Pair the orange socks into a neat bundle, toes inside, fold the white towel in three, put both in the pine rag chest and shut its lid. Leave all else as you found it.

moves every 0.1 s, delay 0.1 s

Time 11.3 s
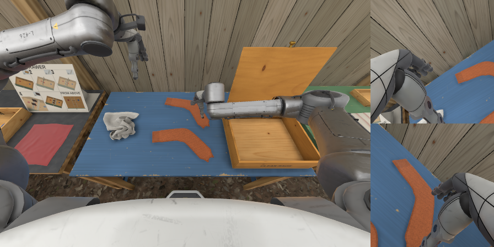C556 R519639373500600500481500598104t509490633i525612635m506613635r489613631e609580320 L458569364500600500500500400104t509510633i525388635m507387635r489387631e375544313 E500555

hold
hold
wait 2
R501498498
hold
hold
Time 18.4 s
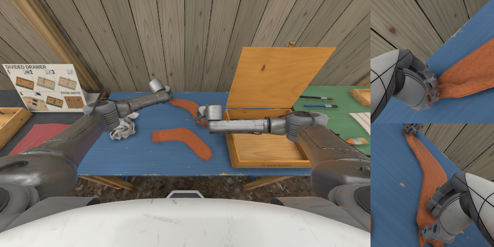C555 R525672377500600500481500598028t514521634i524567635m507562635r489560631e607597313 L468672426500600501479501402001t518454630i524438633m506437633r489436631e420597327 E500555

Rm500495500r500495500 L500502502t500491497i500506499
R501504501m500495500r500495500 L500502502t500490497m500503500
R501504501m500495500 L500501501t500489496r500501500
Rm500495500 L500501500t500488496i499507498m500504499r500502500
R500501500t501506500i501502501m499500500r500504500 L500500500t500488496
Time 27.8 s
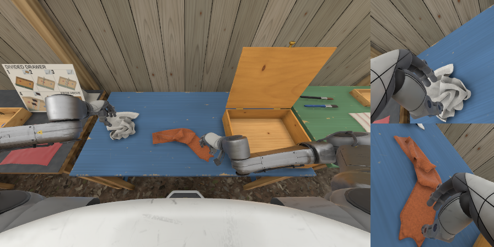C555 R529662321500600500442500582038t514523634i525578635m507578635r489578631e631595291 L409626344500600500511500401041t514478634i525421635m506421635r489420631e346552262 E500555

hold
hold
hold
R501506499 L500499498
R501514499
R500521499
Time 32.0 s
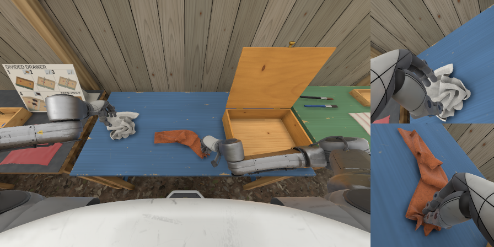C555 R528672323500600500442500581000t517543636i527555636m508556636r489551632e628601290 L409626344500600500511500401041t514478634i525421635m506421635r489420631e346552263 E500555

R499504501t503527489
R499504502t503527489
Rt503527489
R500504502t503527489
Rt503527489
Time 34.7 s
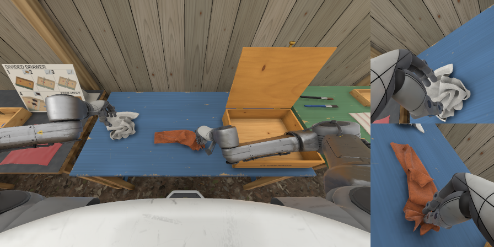C555 R520659331502600499439502579000t517543636i527555636m508556636r489551632e622594303 L409626344500600500511500401041t514478634i525421635m506421635r489420631e346552262 E500555

R474476524498488494500t503527489
R469484519498488494500t503527489e465472539
R464494514497489494500t503527489
R463504511497489494500t503527489
R464511509497489494500t503527489
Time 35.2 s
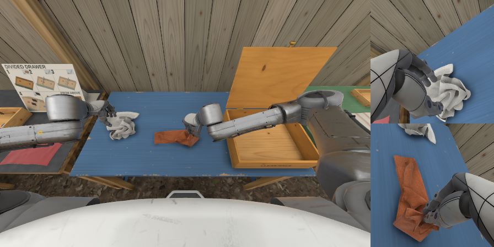C555 R506651342514599497425513565000t517543635i527555636m508556636r489551632e606580322 L409626344500600500511500401041t514478634i525421635m506421635r489420631e346552262 E500555

R469516507497490495500t503527489
R474520505497490496500t503527489
R481521504497491497500t503527489
R486516503498493498500t503527489
R491510501499496499500t503523491i496490495m499494497r500503500
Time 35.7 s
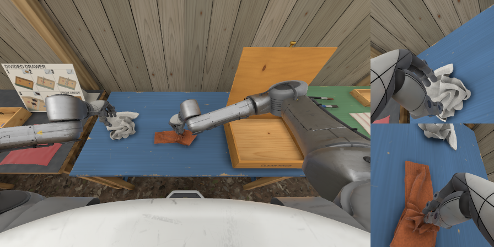C555 R491660346524597494416524548000t517543635i527555636m508556636r489551632e584580332 L409626344500600500511500401041t514478634i525421635m506421635r489420631e347552262 E500555

Rt500505497i499506501m499506500r500509500
R500500499t497485499i499519500m499517500r500528502
Rt496477499i500520500m499523500r500529501
Rt496476500i499520499m500519500r500519499
Rt498488500i499510499m500509500
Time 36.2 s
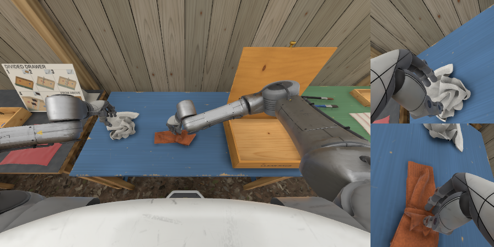C555 R489662346525597494415525546031t515528634i526574636m506576636r489579633e583581332 L409626344500600500511500401041t514478634i525421635m506421635r489420631e346552262 E500555

hold
hold
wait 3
R500499499
R499499499
hold
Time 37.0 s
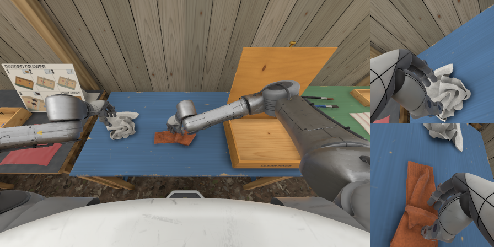C555 R489662346525597494415525546044t514521634i525581635m507581636r489581631e583581332 L409626344500600500511500401041t514478634i525421635m506421635r489420631e347552262 E500555

R499500500
hold
R500499499
R500499499
hold
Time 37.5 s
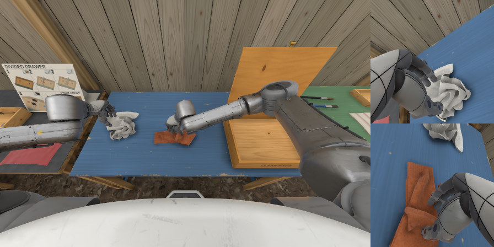C555 R488662346525597494415525546044t514521634i525581635m507581636r489581631e582581332 L409626344500600500511500401041t514478634i525421635m506421635r489420631e347552262 E500555

R500499500
R502496499501500502500
R506490498502501505500e513497497
R512483496503502509500
R518477494504502512500
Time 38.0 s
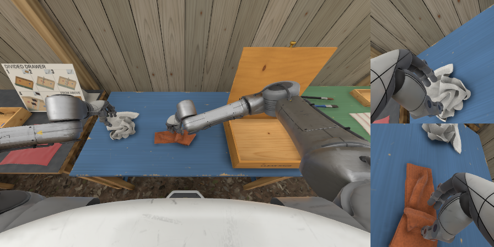C555 R488661346522597495414522547044t514521634i525581635m507581636r489581631e585581331 L409626344500600500511500401041t514478634i525421635m506421635r489420631e347552262 E500555

R522480494504502515500
R523490494505502516500
R523500495506502516500
R524507495507502515500
R522509495507502513500
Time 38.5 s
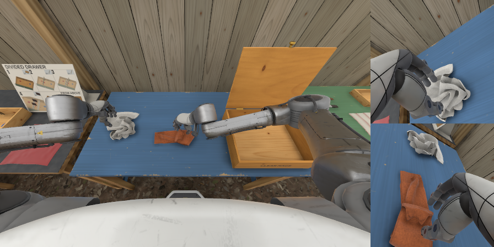C555 R497654345498600503414497551044t514521634i525581635m507581636r489581631e606587319 L409626344500600500511500401041t514478634i525421635m506421635r489420631e346552262 E500555

R518508495506502510500
R511505497504501507500
hold
hold
R501500499
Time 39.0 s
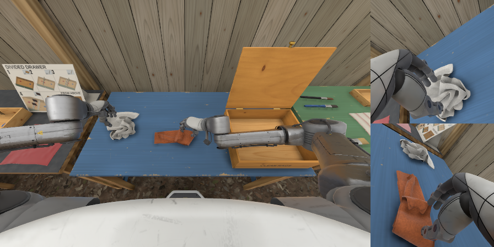C555 R503657344482598511417479551044t514521634i525581635m507581636r489581631e617598305 L409626344500600500511500401041t514478634i525421635m506421635r489420631e346552262 E500555

hold
R502502498
R503508497
R505515496
R507521495
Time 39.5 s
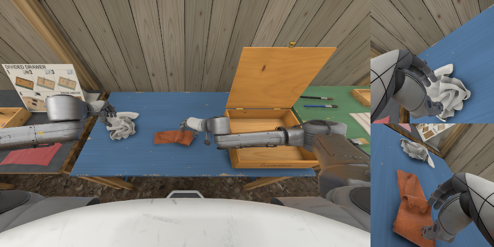C555 R504659343483598511417479551044t514521634i525581635m507581636r489581631e618599304 L409627344500600500511500401041t514478634i525421635m506421635r489420631e346552262 E500555

R507523495
R505522497
R503517498
R501511499
R500506499t501505500i500496500m500496500r500497500e498502501
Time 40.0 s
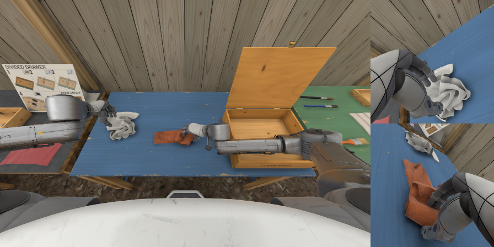C555 R506670342482598511417479551044t514521634i525581635m507581636r489581631e617605298 L409626344500600500511500401041t514478634i525421635m506421635r489420631e346552262 E500555

Rt501507500i500495500m500494500r500495500
R499503500i500495500m500494500r500495500
R498503501t501506500i500495500m500494500r500495500
R498503501t501505500i500495500m500494500r500495500
R498502500t501505500i500495500m500494500r500495500
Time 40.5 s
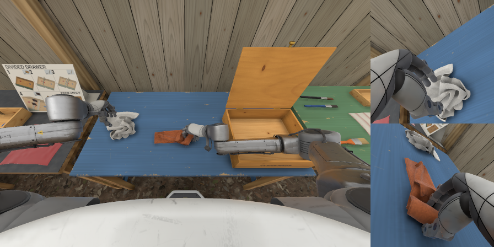C555 R506670343483598511417480551033t514525634i525575636m507574636r489576631e617605299 L409626344500600500511500401041t514478634i525421635m506421635r489420631e346552262 E500555

R498502500t501505500i500494500m500494500r500495500
R498502501t501505500i500494500m500494500r500495500
R499502501t501505500i500494500m500494500r500495500
R499502501t501505500i500494500m500493499r500495500
R499501500t501505500i500493500m500493499r500495500
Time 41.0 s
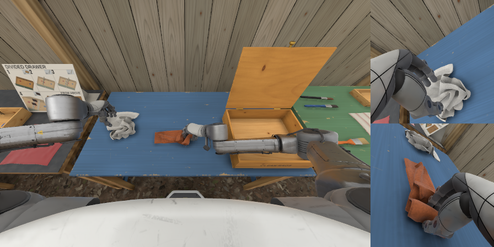C555 R504671343483598511417479551019t515532635i525568636m507566636r489568631e616605300 L409626344500600500511500401041t514478634i525421635m506421635r489420631e346552262 E500555

R499501500t501506500i500493499m500493499r500495500
R499502500t501506499i500492499m500494499r500495500
R499502500t501507499i500492499m500494499r500495500
R499502500t501506499i500494499m500493499r500495500
R499502500t501511497i499494497m499496498r500493500
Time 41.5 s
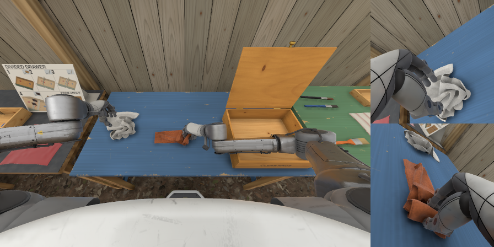C555 R503671344482598512417479551009t516535635i526561636m507559636r489560631e615606300 L409626344500600500511500401041t514478634i525421635m506421635r489420631e346552262 E500555

R499502500t502520494i498490496m499494497r500493500
R499502500t503527490i497487494m499492496
R499502500t503526491i497487495
R499502500t503526491
R499502500t503525491
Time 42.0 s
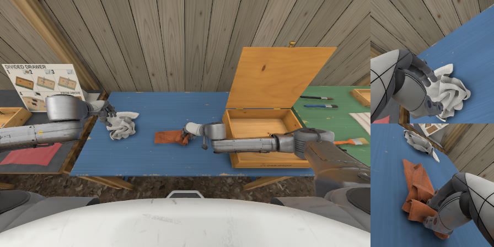C555 R502671344482598511417479551005t516536635i525558635m507557635r489553632e614606301 L409626344500600500511500401041t514478634i525421635m506421635r489420631e346552262 E500555

R499502501t503525491
R499499501t503525491
R500495500t503526491
R500490499t503525491
R499483499t503525491
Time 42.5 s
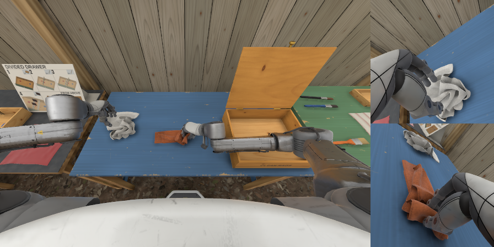C555 R502669345482598511417479551005t516537635i525558635m507558636r489553632e614605302 L409626344500600500511500401041t514478634i525421635m506421635r489420631e346552262 E500555

R498481499t503525491
R498484499t503525491
R500490500t503525491
R501495499t503525491
R501498499t503525491
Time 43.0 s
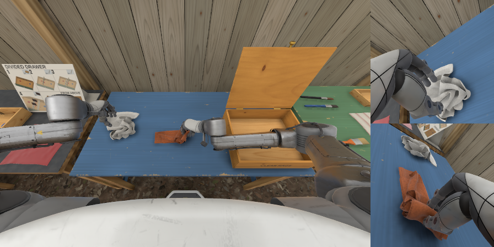C555 R501663345483598511417479551005t516537635i525558635m507558636r489553632e614602304 L409626344500600500511500401041t514478634i525421635m506421635r489420631e346552262 E500555

Rt503525491
Rt503525491
Rt503525491
Rt503525491
Rt503525491
Rt503525491
Rt503525491
R497495499499499499500t503525491
R492489500496497496500t503525491
R485483501494495493500t503525491
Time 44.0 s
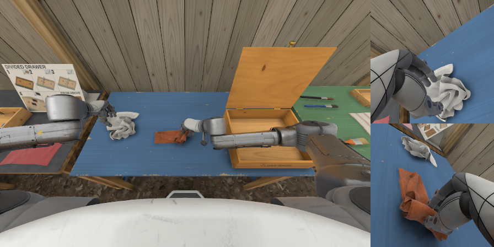C555 R500662345483598510416481551005t516537635i525558635m507558636r489553632e614601305 L409626344500600500511500401041t514478634i525421635m506421635r489420631e346552262 E500555

R478478501493493489500t503525491e469452549
R473477499494491487500t503525491e458446552
R470479499496490485500t503525491e450447548
R469486498498490484500t503525490
R468489498499490483500t503526490
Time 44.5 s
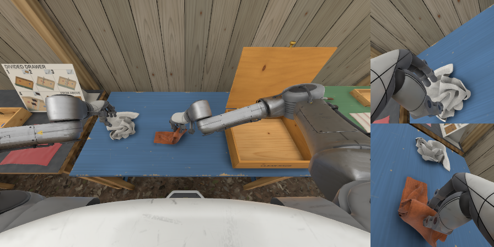C555 R487652344507600500407507537005t516537635i525558635m507557636r489553632e592575330 L409626344500600500511500401041t514478634i525421635m506421635r489420631e346552262 E500555

R469493498499490483500t503526490
R469497498499491484500t503525490
R470502498498491484500t503525490
R471506498498491484500t503525491
R471510498498492483500t503525491
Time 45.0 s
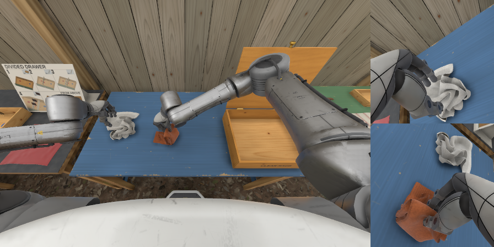C555 R472652344536593500409535521004t516537635i525558635m507557636r489553632e559561339 L409626344500600500511500401041t514478634i525421635m506421635r489420631e347552262 E500555

R472514498498493483500t503525491
R474516498497493483500t503526490
R476517498497494483500t503526490
R479515498498495485500t503526491
R485512498499497489500t503526491
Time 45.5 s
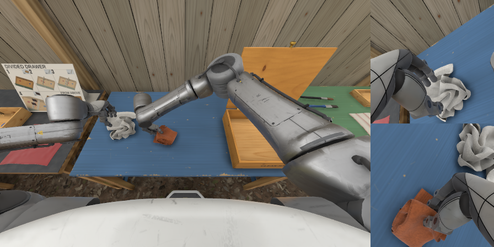C555 R461659344560580501420560509004t516537635i525557635m507557636r489553632e532562335 L409626344500600500511500401041t514478634i525421635m506421635r489420631e347552262 E500555

R492506498499498493500t502521493i498492497m500496498r500502500e476515487
R498502498t500506497i500504500m500507500r500512501e491514494
Rt498491498i500517500m500514499r500526502e499509498
Rt498485499i500518500m500518499r500518499
Rt497483500i500519500m500516500
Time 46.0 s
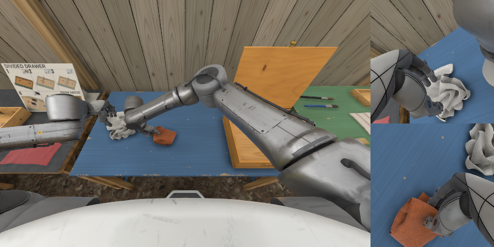C555 R458661344567574501426567507017t516534634i525567635m507567635r488571634e521567331 L410626344500600500511500401041t514478634i525421635m506421635r489420631e347552262 E500555

R500499499t499491500i500509500m500509500r500505498
Rt500498500i500502500
hold
R501499499
R500499499e500508498
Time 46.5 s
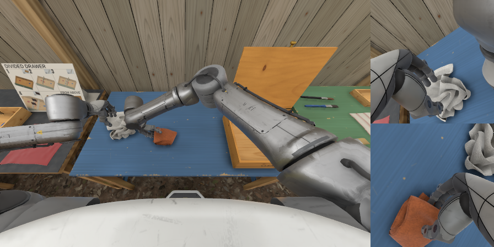C555 R458661344567574501426567507040t514522634i525579635m507579635r488579631e521568331 L410626344500600500511500401041t514478634i525421635m506421635r489420631e347552262 E500555

Re501511497
R500499499
R499499499e500509497
Re500512497
R500499499
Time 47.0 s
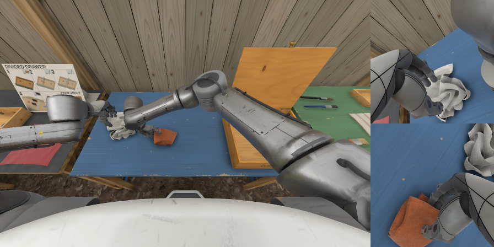C555 R457662344567574501426567507040t514523634i525578635m507579635r488579631e522571330 L410626344500600500511500401041t514478634i525421635m506421635r489420631e347552262 E500555

hold
R500499498
R499499498
hold
hold
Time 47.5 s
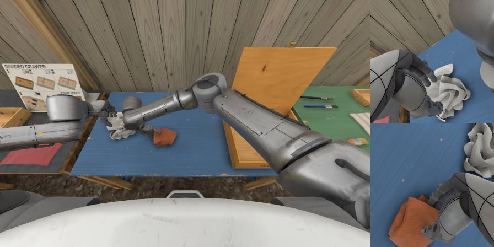C555 R456662343567574501426567507040t514523634i525578635m507579635r488579631e522573330 L410627344500600500511500401041t514478634i525421635m506421635r489420631e347552262 E500555

R503493500501501503500
R505484500502502506500
R509471500502503511500
R513461499503504515500
R519458501503507517500
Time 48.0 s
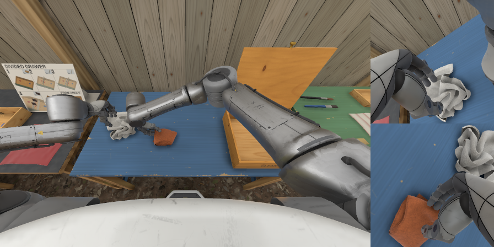C555 R458654344558581502419558511040t514523634i525578635m507579635r488579631e530570333 L410627344500600500511500401041t514478634i525421635m506421635r489420631e347552262 E500555

R526462504503510516500
R534470508503512514500
R541477512503514512500
R545482513503516510500
R547483514503517510500
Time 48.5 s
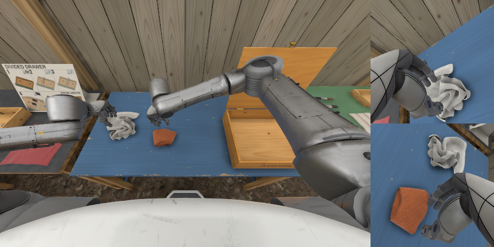C555 R472638348535593499411534531040t514523634i525578635m507579635r488579631e561564339 L409626344500600500511500401041t514478634i525421635m506421635r489420631e347552262 E500555

R548483514503517510500
R548483514503517510500
R547483513503516510500
R547483513503516510500e554500479
R547484513504517510500
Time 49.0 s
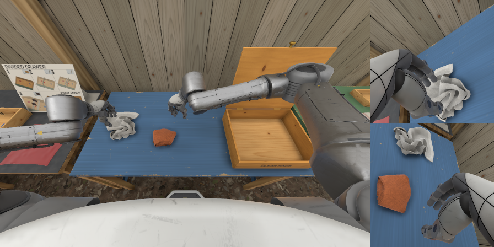C555 R494630355517599497419516557040t514523634i525578635m507579635r488579631e592565333 L409626344500600500511500401041t514478634i525421635m506421635r489420631e346552262 E500555

R547484514504517510500
R541487511503514509500
R532489508502511507500
R520493505501507504500
R509497502
